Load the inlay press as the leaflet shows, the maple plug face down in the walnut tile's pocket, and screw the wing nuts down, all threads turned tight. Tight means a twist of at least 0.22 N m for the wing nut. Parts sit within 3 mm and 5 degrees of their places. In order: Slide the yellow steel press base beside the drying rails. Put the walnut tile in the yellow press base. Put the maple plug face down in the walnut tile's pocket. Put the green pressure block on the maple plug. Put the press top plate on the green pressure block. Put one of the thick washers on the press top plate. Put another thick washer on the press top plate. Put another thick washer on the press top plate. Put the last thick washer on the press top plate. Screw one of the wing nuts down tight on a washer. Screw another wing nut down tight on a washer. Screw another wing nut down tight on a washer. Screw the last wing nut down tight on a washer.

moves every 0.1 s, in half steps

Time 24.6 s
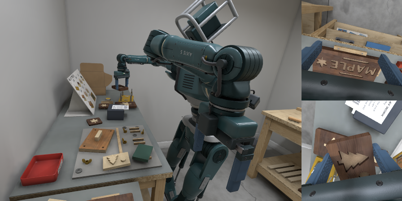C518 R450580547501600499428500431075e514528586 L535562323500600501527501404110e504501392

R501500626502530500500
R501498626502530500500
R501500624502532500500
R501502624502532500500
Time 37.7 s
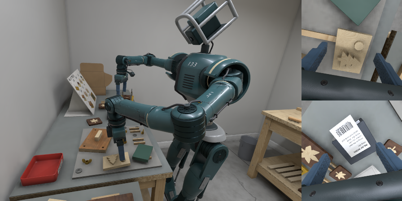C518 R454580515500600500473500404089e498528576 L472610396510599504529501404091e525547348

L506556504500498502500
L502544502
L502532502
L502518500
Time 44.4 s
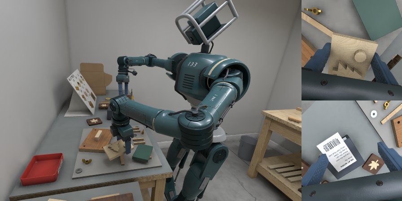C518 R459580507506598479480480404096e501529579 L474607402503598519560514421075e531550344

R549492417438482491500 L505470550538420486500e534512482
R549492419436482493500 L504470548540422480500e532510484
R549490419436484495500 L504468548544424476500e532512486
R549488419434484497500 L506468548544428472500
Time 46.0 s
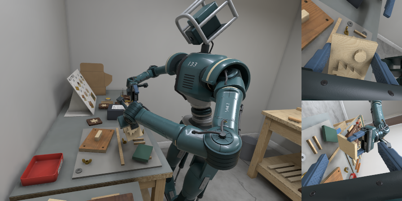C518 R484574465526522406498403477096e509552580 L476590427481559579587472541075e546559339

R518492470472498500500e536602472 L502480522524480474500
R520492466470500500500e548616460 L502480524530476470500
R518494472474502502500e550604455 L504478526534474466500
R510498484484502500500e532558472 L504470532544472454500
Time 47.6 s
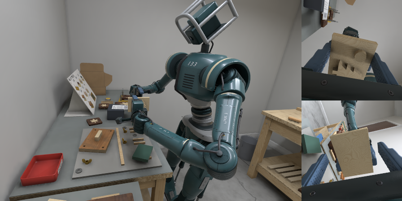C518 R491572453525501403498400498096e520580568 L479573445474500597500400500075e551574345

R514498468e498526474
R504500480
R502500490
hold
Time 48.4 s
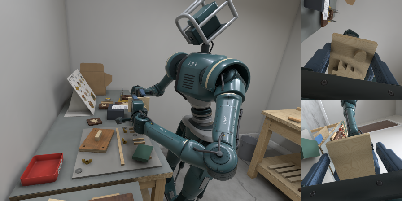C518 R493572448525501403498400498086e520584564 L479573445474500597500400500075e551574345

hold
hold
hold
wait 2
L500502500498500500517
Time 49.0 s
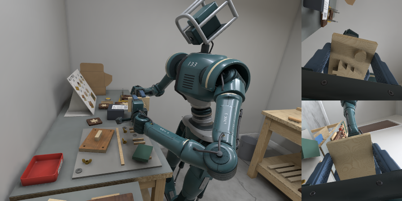C518 R493572448525502403498400498075e520584564 L479573445474500597500400500075e551574345

hold
hold
hold
hold
hold
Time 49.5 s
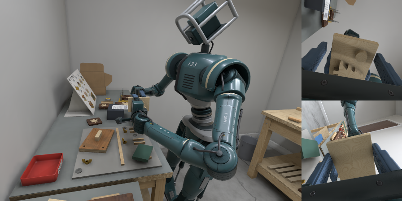C518 R493572448525502403498400498075e520584564 L479573445474501597500400501092e551574345

L502500490
L508500472
L514500454
L515500442502498500500
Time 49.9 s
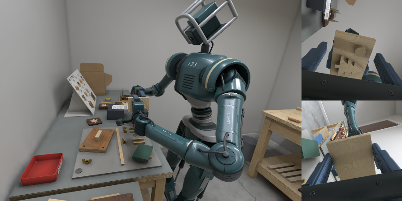C518 R493572448525502403498400498075e520584564 L480573439474501597499400501092e555572343

R494502518508502496500 L517500434498498498500
R485506554518502488500 L521502430490500494500
R475510588528502482500 L525506422478500488500
R469512610536504478500 L529512410460500478500
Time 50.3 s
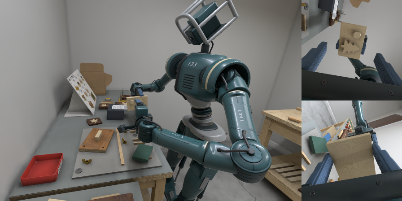C518 R491573456524509403492401489075e520575573 L484574426473507596496400506092e565563335

R465512622540506474500 L533514400448498471500
R465514630542508472500 L535514394446496471500
R469512618538510476500 L533514402450496473500
R475508592530508482500e516414528 L527510420458496478500
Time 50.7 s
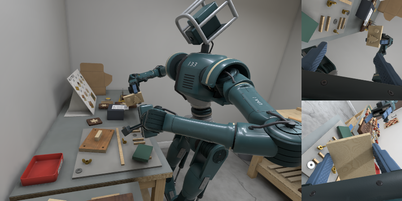C518 R483576485522535409469414460075e524546587 L492576402476550584474414544092e574544328

R477506576526508486500e528488510 L521508434466496482500
R477508580526510486500e538520506 L521508434466496482500
R471510600532514482500 L527508416458494480500
R465512620538518480500 L533506398448490477500
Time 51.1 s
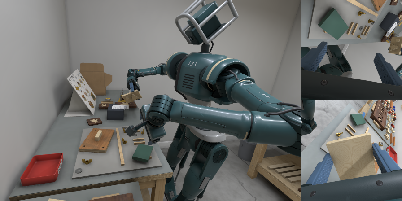C518 R478578504521550416456428446075e531546589 L498577385482574565461434564092e579537327

R461514632540522480500 L535506388444488477500
R461514634542524480500 L537504386442488479500
R461512634542526480500 L537504388444488479500
R461512634542526482500e494478504 L535502392446488481500
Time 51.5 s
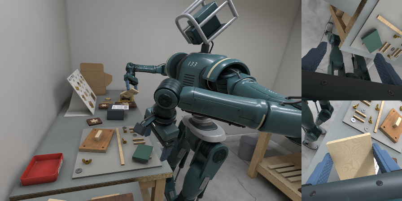C518 R471580529517568428439450439075e533546589 L505578364490594533447467578092e583533327

R461512636540528484500e490472504 L529500404452488484500
R461510636540530486500 L523498422460490488500
R461510638540532490500 L514500456476496492500
R461510638540534492500 L506500486
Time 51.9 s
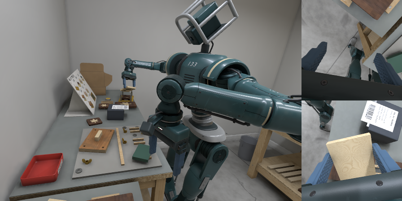C518 R462583561512586450419478445075e530541590 L511578345499600500438499578092e583532327

R461510638538536494500 L500500498
R461512636538536494500
R463524634538536496500
R465542626538536500500
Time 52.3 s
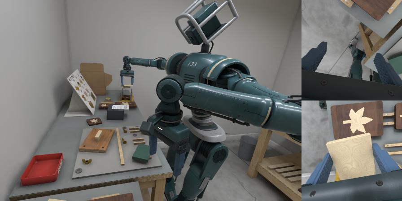C518 R453586590506596472407495465075e523534589 L512578345500600500438500578092e583532327

R475570602536536502500
R483592572532534504500
R490594542528530506500
R496580520522524506500
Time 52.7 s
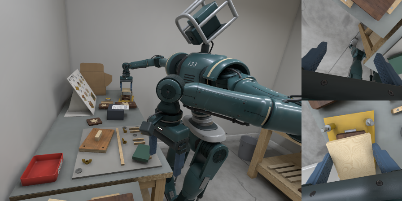C518 R449603606500600494401500489075e518530588 L511578345500600500438500578092e583532327

R500546508512512504500
R502516504504504502500
hold
hold
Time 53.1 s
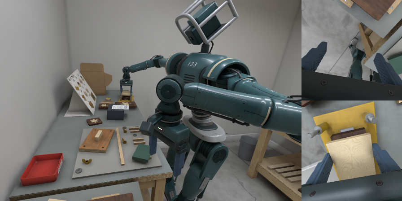C518 R449609607499600499400499495075e518530587 L511578345500600500438500578092e583532327

R502512500498502500500
R504524500496502498500e476484488
R502522500496502498500e474482486
R500514500e484486490
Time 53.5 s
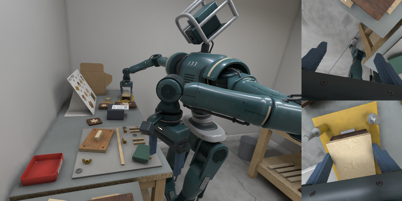C518 R450613607499600497400499496075e514527586 L511578345500600500438500578092e583532327

R502510500
R500508500
R500510500
R500510500
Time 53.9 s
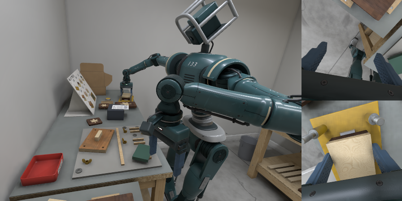C518 R450615607499600497400499496075e513526585 L511578345500600500438500578092e583532327

hold
hold
hold
R500502500500500500515
hold
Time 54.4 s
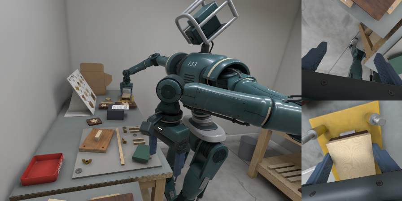C518 R450616607499600497400499496077e512526585 L511578345500600500438500578092e583532327

hold
hold
R500488500
R500468500
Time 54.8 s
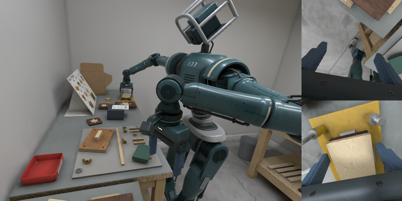C518 R450615607499600497400499496090e513526585 L511578345500600500438500578092e583532327

R500450500
R500440500
R500452500
R500478502
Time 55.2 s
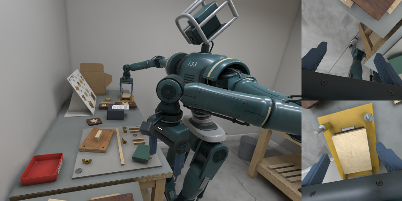C518 R450604607499600496400499496090e520531588 L512578345500600500438500578092e583532327

hold
R500500500
hold
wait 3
Re504506500
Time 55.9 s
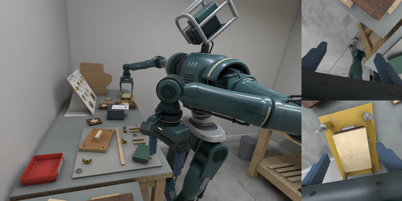C518 R450604607499600496400499496090e520531588 L511578345500600500438500578092e583532327

hold
hold
R500498500
Re508552498
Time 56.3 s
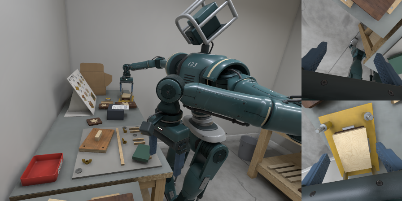C518 R450604607499600496400499496090e521532588 L511578345500600500438500578092e583533327

Re512572496
Re506572492
R494496484500500500497e500540494
R498474466502502500500
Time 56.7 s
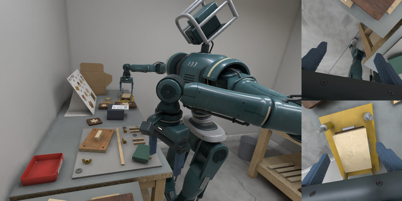C518 R450604607499600496400499496090e522544587 L511578345500600500438500578092e583532327

R499462436502504500500
R499474402
R497490380500504500500
R497496370500506500500
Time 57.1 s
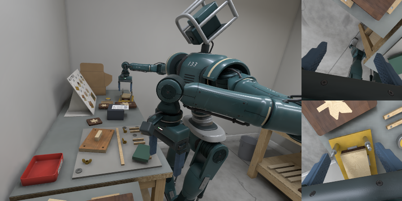C518 R449598591499600497400499498087e525545588 L512578345500600500438500578092e583532327

R497500372498506500500e486488498
R497500384498504500500e478484496
R497500396498504500500e472492492
R497502394498504500500e464530480
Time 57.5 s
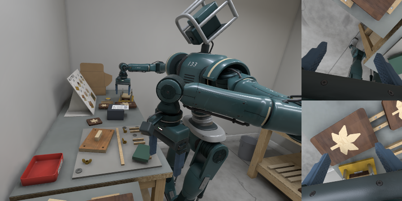C518 R449597562500600498400500502087e520542587 L511578345500600500438500578092e583532327

R497502380498506500500
R495500368500506500500
R495500366500504500500e437566443
R497500366500504502500e435536445
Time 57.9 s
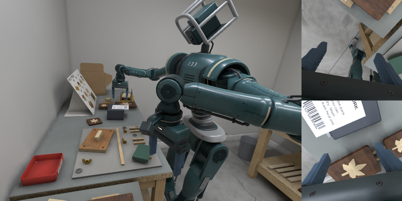C518 R448597538500600498400500506087e509557577 L511578345500600500438500578092e583532327

R499502368500504502500e433514447
R505502368498504500500e431506443
R511504368498506500500e435504439
R521506370498506500500e439500435 L500500500
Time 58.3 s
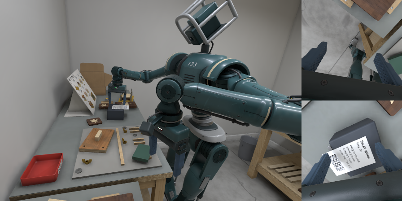C518 R448598509500600498400500509087e494560564 L511578345500600500438500578092e583532327

R531510374500504500500e445504431
R543512378500504500500e451506426
R549514377498506500500e455504424
R553514379498506500500e461506416
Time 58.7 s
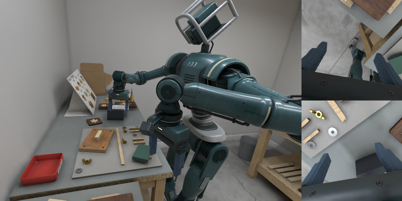C518 R457600478500600499401500513087e482560548 L512578345500600500438500578092e583532327

R557514381e463502410
R557514383500504500500e469502402
R557516383500506500500e479512394
R557516381498506500500
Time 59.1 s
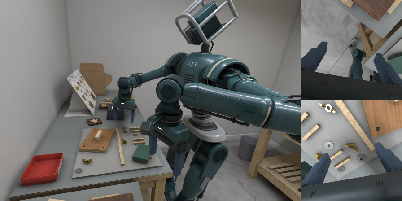C518 R469604452500600500401500517087e475562526 L512578345500600500438500578092e583532327

R557514381498504500500
R557514381498504500500
R557514381500504500500
R555514385500504500500
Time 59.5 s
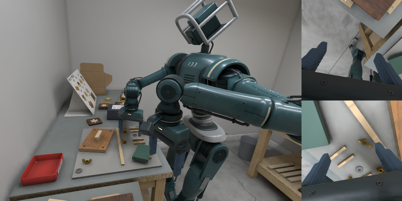C518 R481607426500600500402500520087e477564501 L511578345500600500438500578092e583532327

R553514391498504500500
R547512404498504500500
R539510420500504500500
R523506448
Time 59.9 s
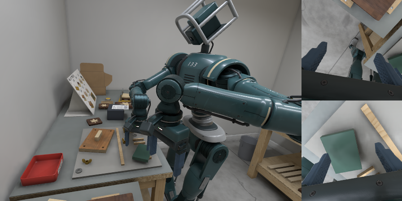C518 R491610405500600501403500523087e484563479 L512578345500600500438500578092e583532327

R508502478
R500500496
R500500502498500500500
hold
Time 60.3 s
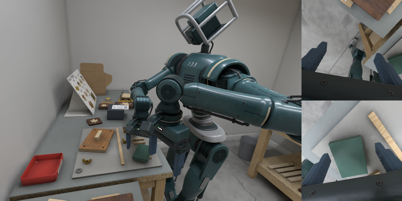C518 R493610402500600500403500524087e486563477 L511578345500600500438500578092e583532327

hold
R506514504e506514506
R520532510498500500500
R522538510
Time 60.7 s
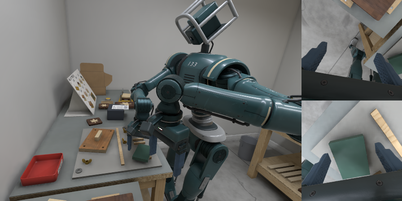C518 R494612403500600500403500524087e487566478 L511578345500600500438500578092e583532327

R510534504
R502526500
R500514500
R500506500
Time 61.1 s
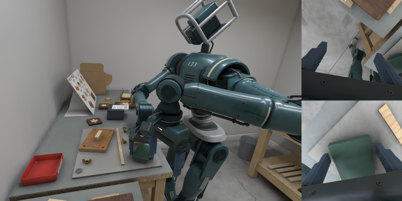C518 R496619404500600499403500524087e488568479 L511578345500600500438500578092e583532327

hold
hold
R500500500500500498474
hold
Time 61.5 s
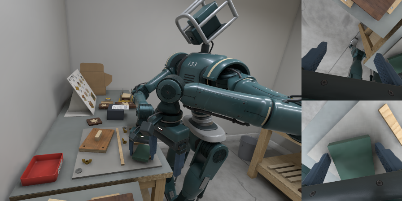C518 R496619404501600499403501524085e488568479 L512578345500600500438500578092e583532327

R500500500500500500500
hold
hold
hold
R500496500
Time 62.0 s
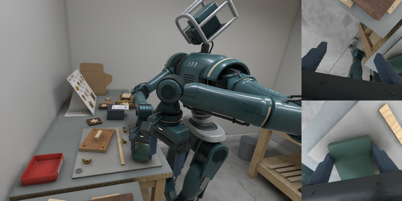C518 R496619404501600499403501524071e488568479 L511578345500600500438500578092e583532327

R500482500
R500466500
R500454500
R500454500
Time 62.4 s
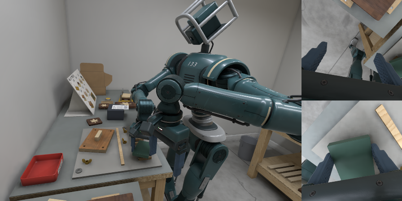C518 R496613404501600499403501524071e486566479 L511578345500600500438500578092e583532327

R500472500
R500490500
hold
hold
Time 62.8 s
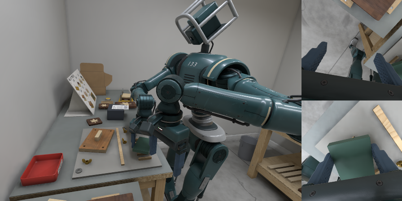C518 R496609404501600499403501524071e486564478 L511578345500600500438500578092e583532327

R484494532500512500500
R469488566500526500500
R455486592500536500500e457496590
R451482605500540500500e449474605
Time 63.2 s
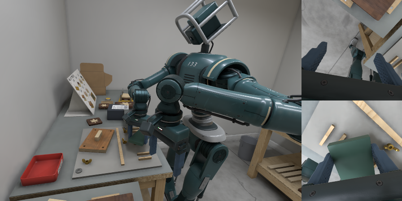C518 R489607419500600498410501543071e480565491 L511578345500600500438500578092e583532327

R447480611502542498500e457474612
R447480613502544498500
R445480615502544500500e485484614
R445480615502544500500e487464618
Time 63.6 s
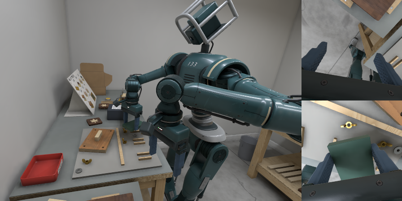C518 R477602444500600499428501570071e474561516 L511578345500600500438500578092e583532327

R445480615500544500500
R445480615500544500500
R445480615502544498500
R445480613502544498500
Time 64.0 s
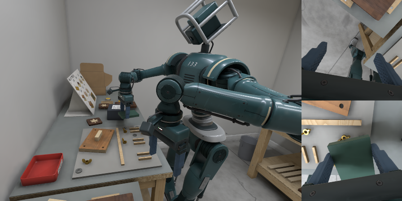C518 R466598469500600498456502590071e476554541 L512578345500600500438500578092e583532327

R447480613502544500500
R447480613502544500500
R449482615502544500500
R455484616500544500500
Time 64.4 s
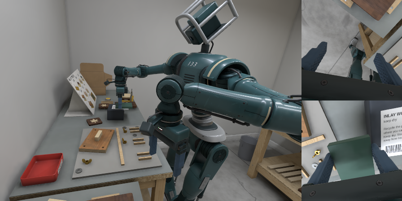C518 R455594494500600499488501599071e485549560 L511578345500600500438500578092e583532327

R461486620500542500500
R469488622502542500500
R479492624502544500500
R485494626500544500500
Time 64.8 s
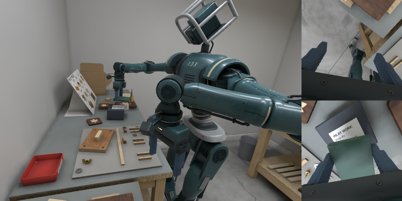C518 R449592521500600499521501598071e498542575 L511578345500600500438500578092e583532327

R493496626500544500500
R499498626502544500500
R501500626502544500500
R501500626500542500500
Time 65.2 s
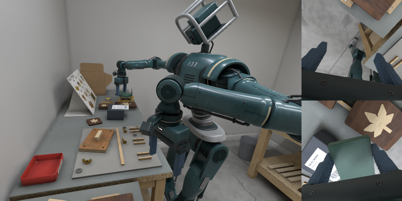C518 R449591548499600499552501585071e513534585 L512578345500600500438500578092e583532327

R501500628500542500500
R501500628500544500500
R499500626500544500500
R501500626502544500500
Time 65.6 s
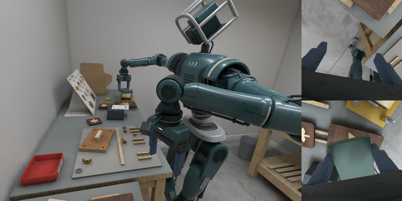C518 R449592576499600498577502564071e522527589 L512578345500600500438500578092e583532327

R501498626502544500500
R501500626500544500500
R501504626500544500500
R499512622502542500500
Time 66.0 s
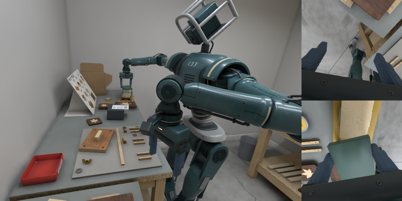C518 R449592601499600498592502539071e523527589 L512578345500600500438500578092e583532327

R499534606502540500500
R501554586502538500500
R501568552502532500500
R500568520500526500500
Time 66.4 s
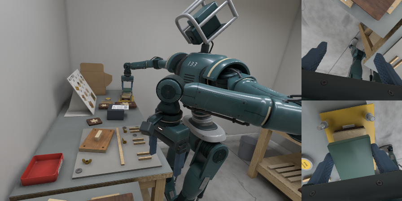C518 R450604620498600499600502509071e516533587 L511578345500600500438500578092e583532327

R500544504500514498500
hold
R498500498
hold
hold
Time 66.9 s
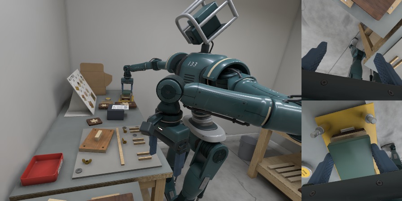C518 R449608620499600499600501505071e514536586 L512578345500600500438500578092e583532327

hold
R498510496500502502500
R496522494
R498522496
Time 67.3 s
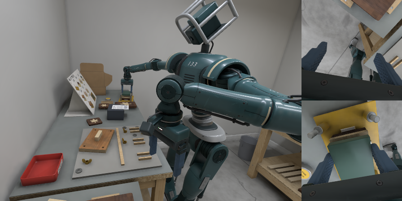C518 R449611619498600499600502504071e514537585 L512578345500600500438500578092e583532327

R500514498
R500508500
R500506500
hold
